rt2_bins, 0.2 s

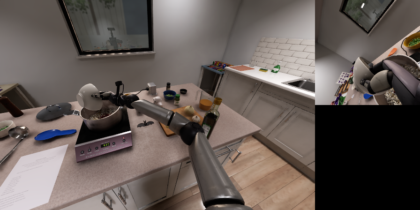R 665 123 1201, 4 99 13, 96 -1 -28, 0, tips 13 32 102, 17 45 105, 4 41 102, -10 40 101. Base. Head -19 35. Camera 136 -29 1465, 77 -26 -58, -32 -95 0

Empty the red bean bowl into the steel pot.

0 119 141 128 90 103 130 255 128 128 128 128 128 128 128 128 128 128 128 128 128 128 128 128 128
